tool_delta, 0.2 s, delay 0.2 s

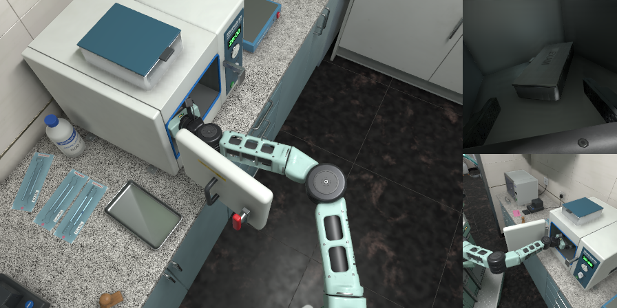R -232 1003 661, -72 17 67, 68 0 73, 110. Camera 1147, -1 90 44, 100 1 0

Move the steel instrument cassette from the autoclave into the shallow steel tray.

R503497543493498501501
